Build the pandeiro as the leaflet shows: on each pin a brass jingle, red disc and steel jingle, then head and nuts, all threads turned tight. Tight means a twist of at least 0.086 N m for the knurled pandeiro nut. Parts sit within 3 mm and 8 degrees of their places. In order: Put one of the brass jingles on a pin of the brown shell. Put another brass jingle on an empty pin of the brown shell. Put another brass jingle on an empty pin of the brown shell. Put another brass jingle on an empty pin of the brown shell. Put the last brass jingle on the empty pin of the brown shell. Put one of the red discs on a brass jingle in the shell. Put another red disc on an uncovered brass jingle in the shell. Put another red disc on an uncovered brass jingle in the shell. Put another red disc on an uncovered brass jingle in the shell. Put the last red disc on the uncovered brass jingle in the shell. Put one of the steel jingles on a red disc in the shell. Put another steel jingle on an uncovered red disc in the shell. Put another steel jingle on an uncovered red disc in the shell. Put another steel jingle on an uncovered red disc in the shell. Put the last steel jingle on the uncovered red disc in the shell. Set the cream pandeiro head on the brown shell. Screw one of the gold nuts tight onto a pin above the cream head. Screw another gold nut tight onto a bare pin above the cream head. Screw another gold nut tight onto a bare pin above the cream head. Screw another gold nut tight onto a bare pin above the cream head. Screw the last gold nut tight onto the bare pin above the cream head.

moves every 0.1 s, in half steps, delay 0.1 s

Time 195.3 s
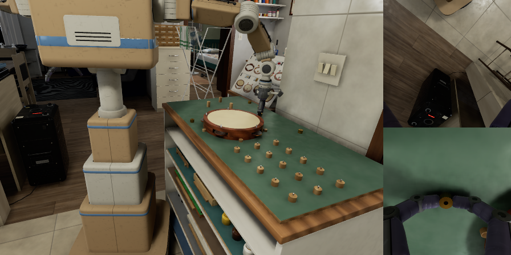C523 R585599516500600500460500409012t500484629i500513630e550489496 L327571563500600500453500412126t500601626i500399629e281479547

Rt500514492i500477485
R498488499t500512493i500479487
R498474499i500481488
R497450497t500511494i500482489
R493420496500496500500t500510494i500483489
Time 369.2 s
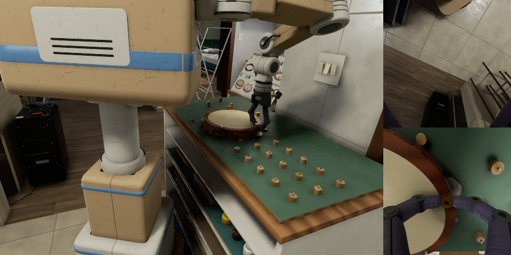C523 R564588455500600500511500401011t500485629i500513630e587488415 L380571470500600500438500421126t500601626i500399629e333478463

R499496498500614500500
R499496498500618500500
R499496498500616500500
R499496498500614500500
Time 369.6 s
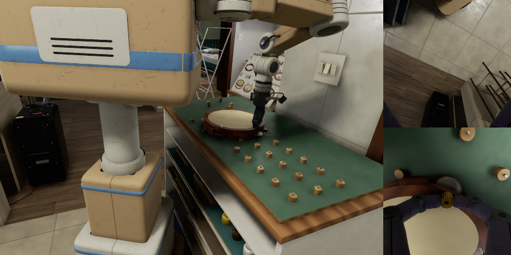C523 R564588455500600500444500417011t500485629i500513630e587489415 L380571470500600500438500421126t500601626i500399629e333478463

R499496498502618499500e500502500
R499496498500616500500
R499496498500618500500
R499496498500616500500
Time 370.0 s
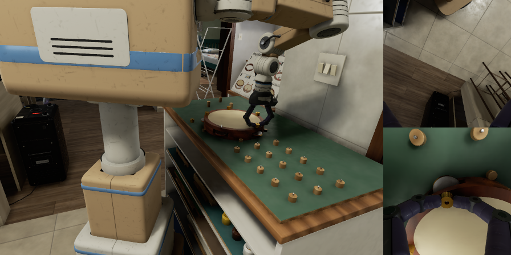C523 R564588455500600500401500485011t500486629i500513630e587490415 L380571470500600500438500421126t500601626i500399629e333479463

R501496498500614500500
R501496496500616500500e500502500
R499496496500618500500
R499496496500614500500
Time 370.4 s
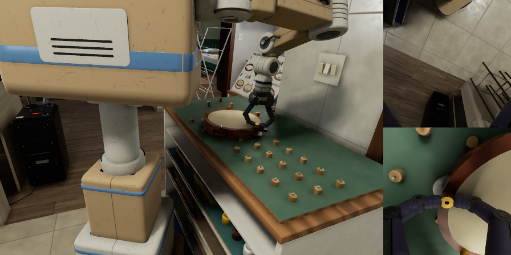C523 R564588455500600500421500562011t500486629i500514630e587492414 L380571470500600500438500421126t500601626i500399629e333479463

R499496496500616500500
R499496496500616500500
R499496496500618500500e500500500
R499496496500618500500
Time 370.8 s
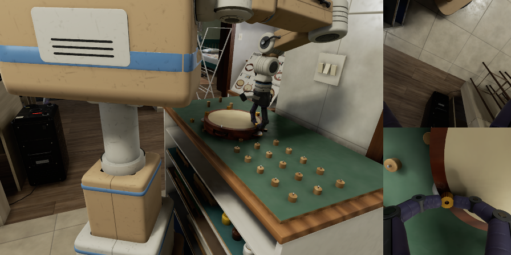C523 R564588455500600500491500600011t500486629i500514630e587493413 L380571470500600500438500421126t500601626i500399629e333479463

R499496496500616500500
R499496496500608500500
R499496496502570499500
R499496496500530500500
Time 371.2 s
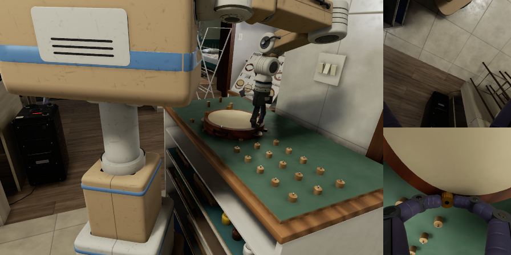C523 R564588455500600500563500578011t500486629i500514630e587494413 L380571470500600500438500421126t500601626i500399629e333478463

hold
Rt500517489i500473479
Rt500513492i500478485
R499496496500496500500t500505498i500492496
R499496496500486500500t500499500i500501500
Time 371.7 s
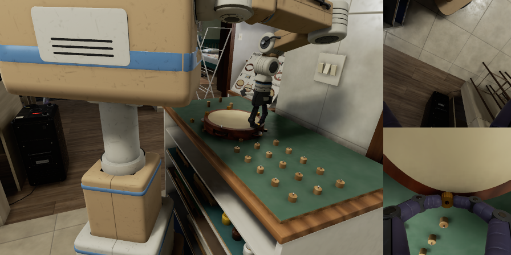C523 R564588455500600500568500573011t500486629i500514630e587494413 L380571470500600500438500421126t500601626i500399629e333478463

R499496496500448500500t500497500i500503500
R499496498500410500500t500495500i500504500
R499496498500386500500e500488506
R498498499500382500500
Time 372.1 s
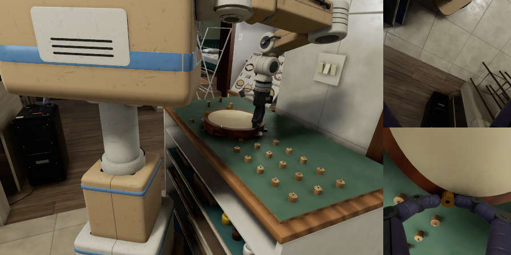C523 R564587454500600500541500591018t500482630i500517631e587494413 L380571470500600500438500421126t500601626i500399629e333478463

R498498499500382500500
R498498499500382500500i500501500
R499496498500380500500
R499496498500382500500
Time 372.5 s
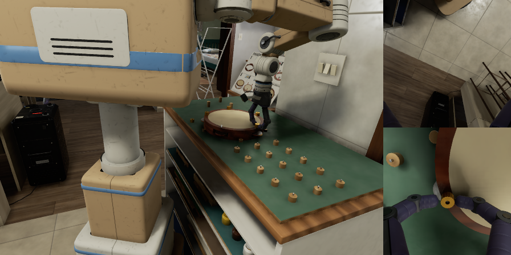C523 R564588455500600500461500592021t500480630i500518631e587492414 L380571470500600500438500421126t500601626i500399629e333479463

R499498498500382500500e498492507
R499498498500384500500
R498496499500384500500
R499498498500384500500
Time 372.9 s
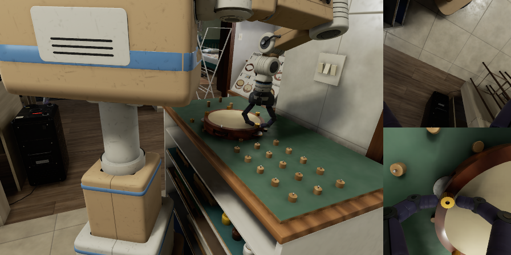C523 R564587455500600500406500533022t500480630i500519631e587491414 L380571470500600500438500421126t500601626i500399629e333478463

R499496498502382499500
R499496498502384499500e498492507
R499496498499382498500
R499498498499384498500
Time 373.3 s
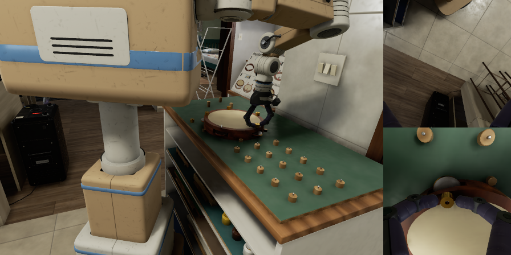C523 R564587454500600501412500453022t500480630i500519631e587490414 L380571470500600500438500421126t500601626i500399629e333478463

R499498498500384500500
R499498496500382500500e498492507
R499496498500382500500
R498496499502382499500
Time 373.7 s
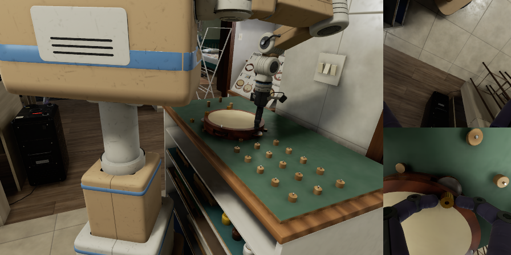C523 R564588454500600500474500403022t500480630i500519631e587489415 L380571470500600500438500421126t500601626i500399629e333478463

R499498498500382500500
R499498498500380500500e497492509
R498496499500382500500
R498496499502382499500
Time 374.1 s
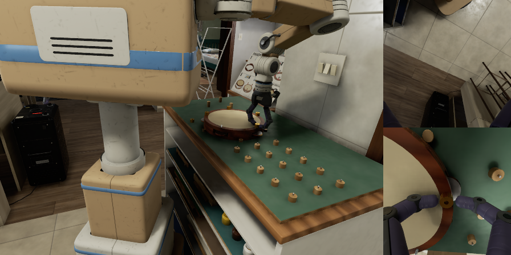C523 R564588455500600500554500416022t500480630i500519631e587487416 L380571470500600500438500421126t500601626i500399629e333478463

R499498496500384500500
R499498498500382500500e497488509
R499498498500382500500
R499496498500388500500
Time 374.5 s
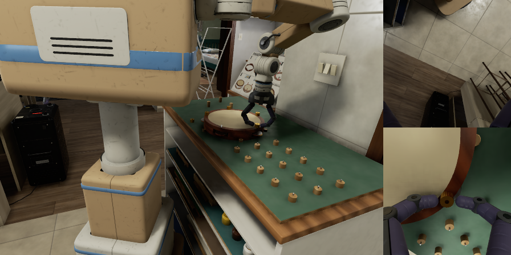C523 R564588455500600500598500481022t500480630i500519631e586486417 L380571470500600500438500421126t500601626i500399629e333478463

R499496496500428500500
R499496498502472499500
R499498498
R499498498500500500500
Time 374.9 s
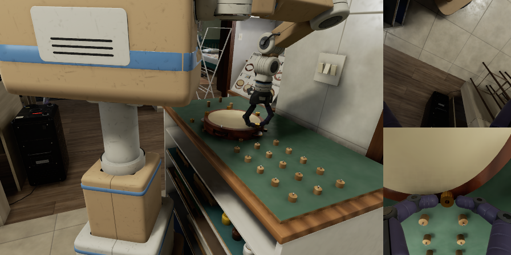C523 R564587455500600501594500534022t500480630i500519631e586484417 L380571470500600500438500421126t500601626i500399629e333478463

hold
hold
R499498496500502500500t500505500i500495499
R499498496500506500500
R499498498500510500500t500505500i500495500
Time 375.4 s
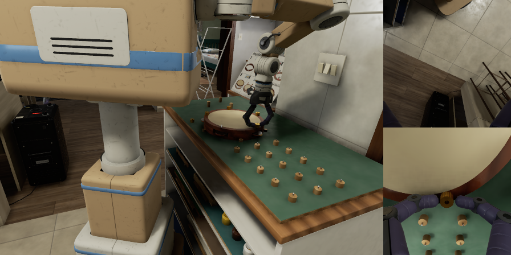C523 R564588454500600500594500533018t500483630i500517631e586484417 L380571470500600500438500421126t500601626i500399629e333478463

R499496498500518500500t500499500i500499500
R499496498500550500500t500505496i500489494
R499498498500586500500t500512491i500480486
R498498499500604500500t500517488i500474481
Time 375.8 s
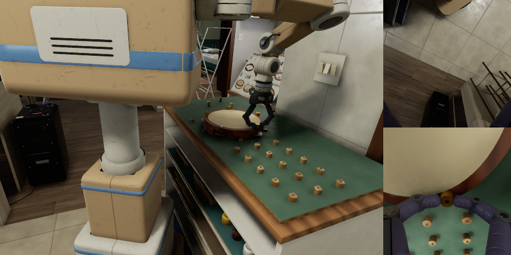C523 R564587454500600500599500517014t500484630i500514630e586485417 L380571470500600500438500421126t500601626i500399629e333478463

R498496499500608500500t500516490i500476483e498500507
R498496499500610500500t500518489i500474482
R499496498500612500500
R499496498500610500500t500517489
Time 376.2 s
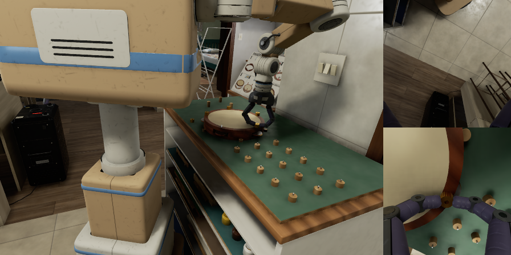C523 R564588454500600500584500446012t500485629i500514630e586486417 L380571470500600500439500421126t500601626i500399629e333479463

R499498498500610500500
R499498498500608500500
R499498498500610500500
R501498498500610500500
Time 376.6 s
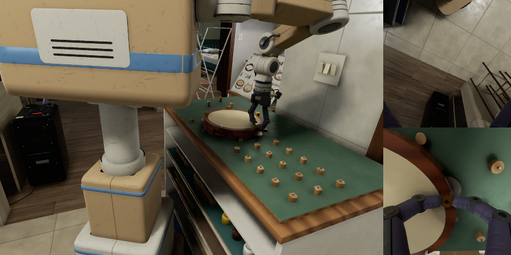C523 R564588455500600500522500402011t500485629i500514630e587488416 L380571470500600500438500421126t500601626i500399629e333479463

R501498498500610500500e499500502
R501498498500610500500
R501498498500610500500
R501498496499610498500
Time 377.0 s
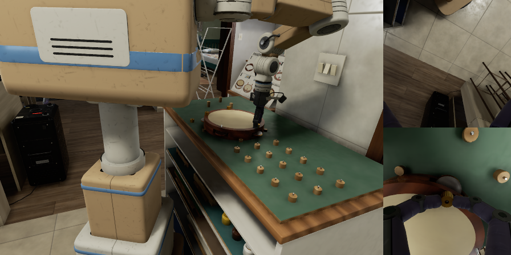C523 R564588455500600500440500420011t500486629i500514630e587489415 L380571470500600500438500421126t500601626i500399629e333479463

R501498496499608498500
R501498496500598500500
R501496496500584500500
R501496496500578500500
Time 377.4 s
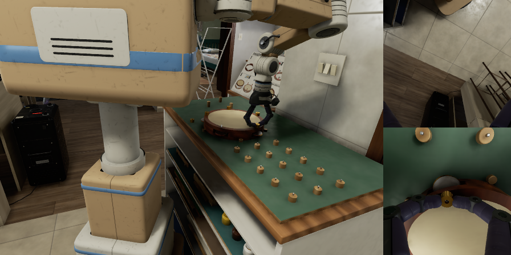C523 R564588455500600500402500479011t500486629i500514630e587491415 L380571470500600500438500421126t500601626i500399629e333479463

R501498496500574500500
R501498496502574499500
R501498496499576498500e498498507
R499496496499574498500
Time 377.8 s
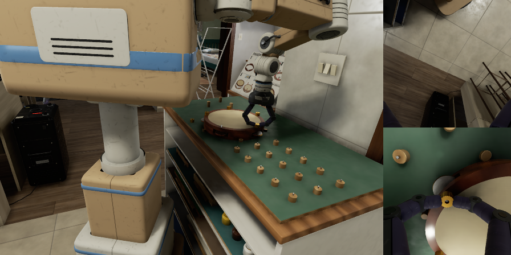C523 R564588455500600500405500531011t500486629i500514630e587491414 L380571470500600500438500421126t500601626i500399629e333479463

R499496496500576500500
R501498496500574500500
R501498496500574500500t500514491i500477484
R499496498499576498500t500513492i500477485
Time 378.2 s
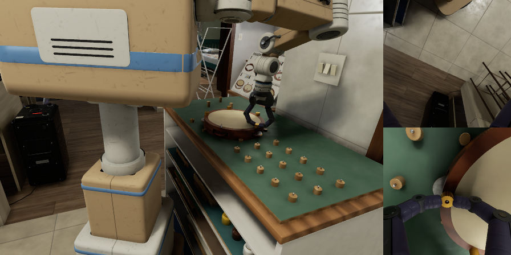C523 R564588455500600500434500575011t500486629i500514630e587492414 L380571470500600500438500421126t500601626i500399629e333479463

R499496498500572500500t500515490i500475482
R499498498500556500500t500516489i500473480
R499498498500492500500
hold
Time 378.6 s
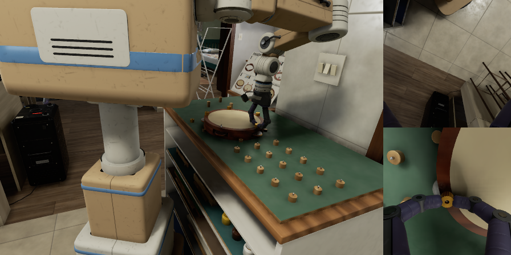C523 R564588455500600500471500596011t500486629i500514630e587493414 L380571470500600500438500421126t500601626i500399629e333479463

hold
hold
hold
R499498498500512500500
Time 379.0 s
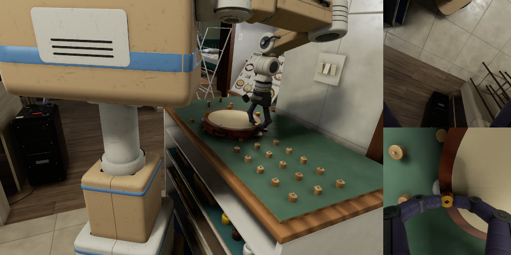C523 R564588455500600500458500591011t500486629i500514630e587493414 L380571470500600500438500421126t500601626i500399629e333479463

R499496498500526500500
R499496498500534500500
R499498498499534498500
R499498498499522498500
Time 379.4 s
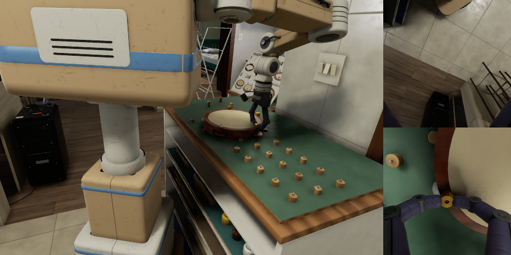C523 R564588455500600500475500597011t500486629i500513630e587493413 L380571470500600500438500421126t500601626i500399629e333479463

hold
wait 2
Rt500513492i500479486
Rt500505497i500492496
Rt500499500i500501500
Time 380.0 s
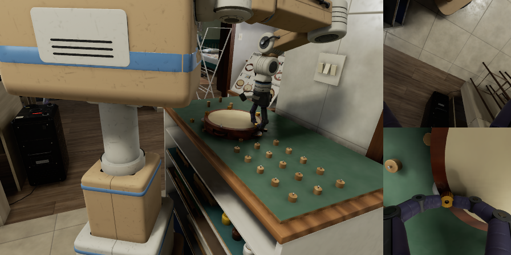C523 R564588455500600500481500598011t500486629i500513630e587493414 L380571470500600500438500421126t500601626i500399629e333479463

Rt500497500i500503500
Rt500495500i500505500
Rt500492500i500508500
Rt500494500
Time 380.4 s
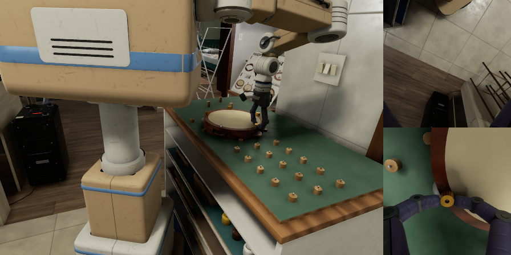C523 R564588455500600499481501598019t500482630i500517631e587493414 L380571470500600500438500421126t500601626i500399629e333479463

Rt500497500i500504500
Ri500501500
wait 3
R499494498
R499482498
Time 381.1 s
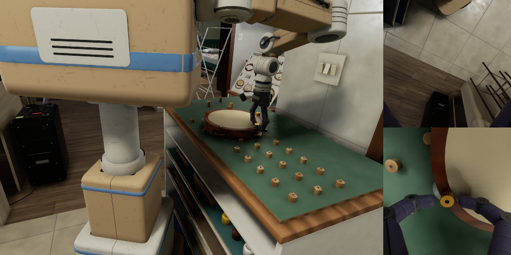C523 R564588455500600499481501598029t500477630i500523631e587493414 L380571470500600500438500421126t500601626i500399629e333479463

R498468499
R490458501500492500500
R479458508500478500500e496476516
R456474521500450500500e483478542
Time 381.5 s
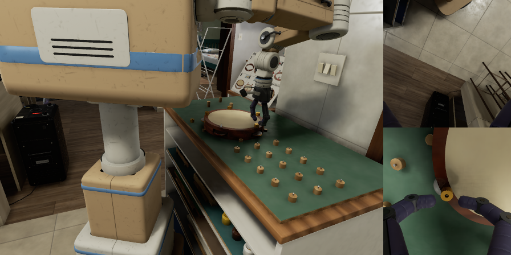C523 R563583455500600500480500598029t500477630i500523631e587491413 L380571470500600500438500421126t500601626i500399629e333479463

R432488537500420500500e467478572
R414498546500400500500e453482589
R410500549500392500500
R406500549500388500500
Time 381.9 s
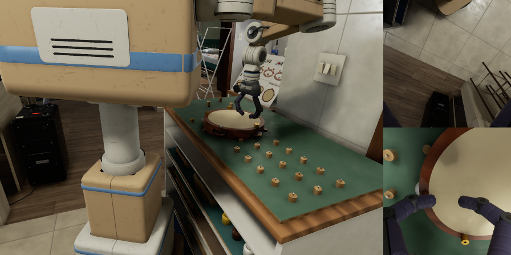C523 R549580463501600500429500570029t500477630i500523631e579487430 L380571470500600500438500421126t500601626i500399629e333479463

R404502549500388500500
R407504546500390500500
R408502548501390502500e418496570
R408500550501388502500e411488566
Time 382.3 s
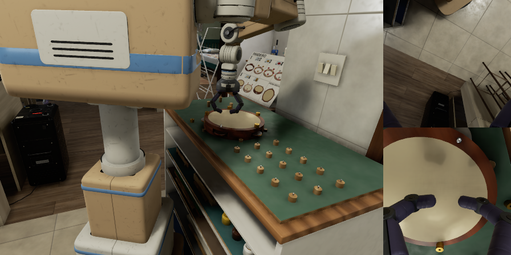C523 R532581472501600500400501508029t500477630i500523631e568487442 L380571470500600500438500421126t500601626i500399629e333479463

R406502551501388502500
R408504548500388500500
R409510546500390500500
R426528539502408501500
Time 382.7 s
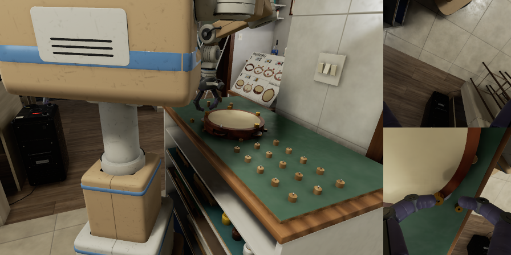C523 R511582484501600499431500428029t500477630i500523631e544485456 L380571470500600500438500421126t500601626i500399629e333478463

R442548530502428501500
R467552516502456501500
R489538505502482499500
R501520498
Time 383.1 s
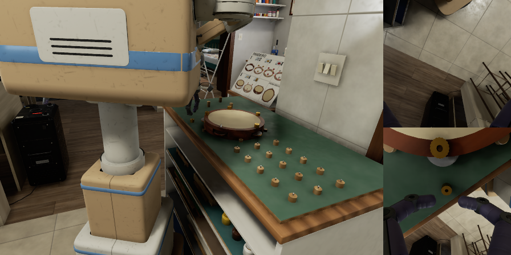C523 R500590490500600499467500406029t500477630i500523631e533490459 L380571470500600500438500421126t500601626i500399629e333478463

R503506497
hold
hold
hold
hold
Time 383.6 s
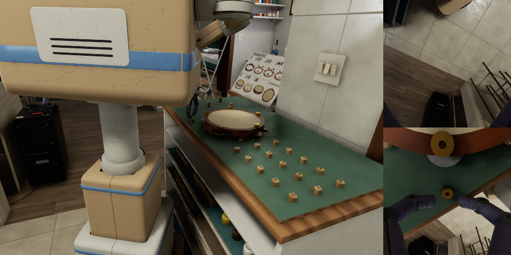C523 R500593490501600500469500405029t500477630i500523631e532492459 L380571470501600500438500421126t500601626i500399629e333478463

R503498497
R505498496
hold
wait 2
R501508496501500502500
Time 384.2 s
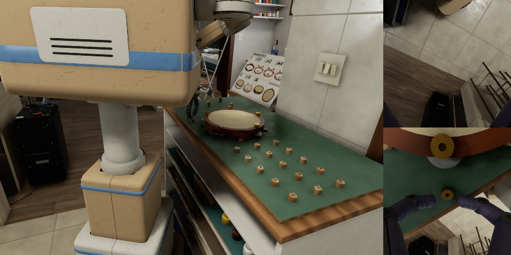C523 R501593490501600500469500405029t500477630i500523631e532492459 L380571470500600500438500421126t500601626i500399629e333478463

R503520495
R503526495
R503524497
R501514498
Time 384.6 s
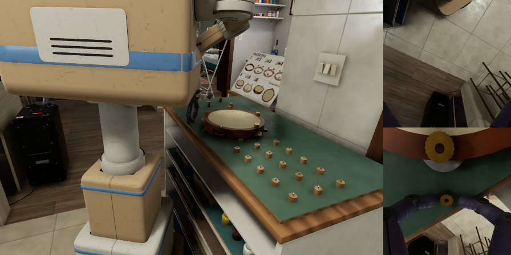C523 R501597490500600500469500405029t500477630i500523631e532494458 L380571470500600500438500421126t500601626i500399629e333478463

hold
hold
hold
Rt500505500i500490500
hold
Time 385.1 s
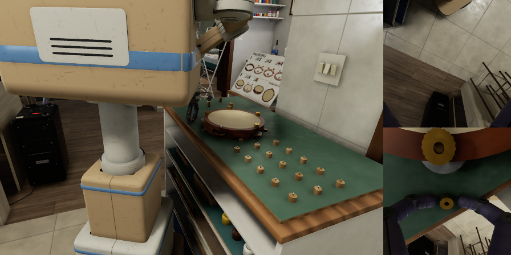C523 R501599490500600500469500405029t500477630i500523631e531496458 L380571470501600500438500421126t500601626i500399629e333478463

Ri500495500
Rt500503501i500496500
hold
Rt500498500i500499499
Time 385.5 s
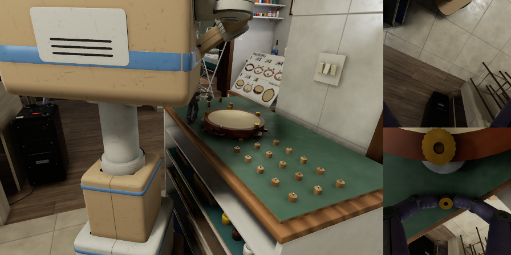C523 R501599490500600500469500405015t500482630i500515631e531496458 L380571470500600500438500421126t500601626i500399629e333478463

Rt500505496i500489493
Rt500512491i500479485
Rt500517489i500475482
hold
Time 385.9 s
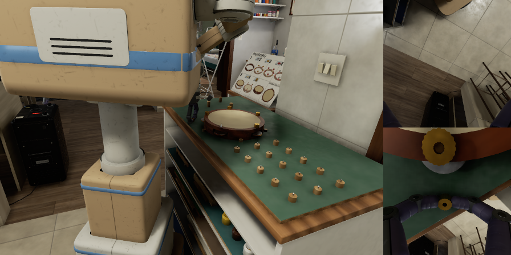C523 R501599490500600500469500405012t500483629i500512629e531496458 L380571470500600500438500421126t500601626i500399629e333478463

Rt500517490i500474483
Ri500475483
Rt500516491i500477485
Rt500514492i500479486
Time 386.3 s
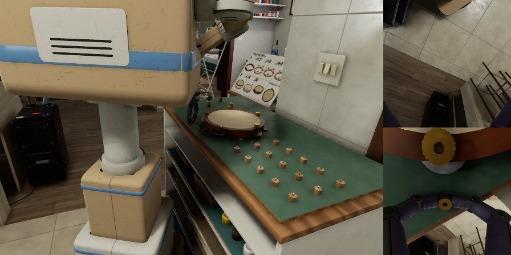C523 R501599490500600500469500405012t500483629i500512630e531496458 L380571470500600500438500421126t500601626i500399629e333478463

R501488498t500512493i500482488
R501476498t500510494i500484490
R503452497t500509495i500486492
R505424494500498500500t500508496i500487493
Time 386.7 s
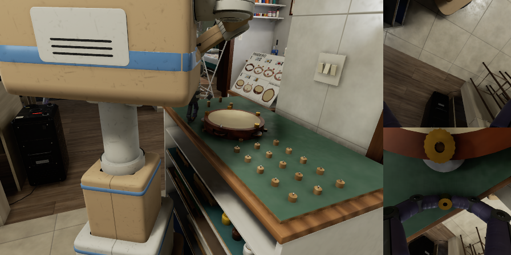C523 R501596490500600500469500405012t500483630i500512630e533493458 L380571470500600500438500421126t500601626i500399629e333478463

R509414489498484501500i500488493
R516426477498460501500
R527450465500434500500
R536474454500412500500i500489494
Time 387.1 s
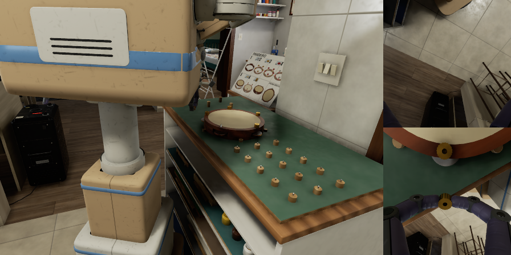C523 R502582488500600500481500402012t500483630i500512630e538484458 L380571470501600500438500421126t500601626i500399629e333478463

R540492446498400501500
R542498444498394499500
R542498444499392498500e533474484
R542498444500390500500e540484480
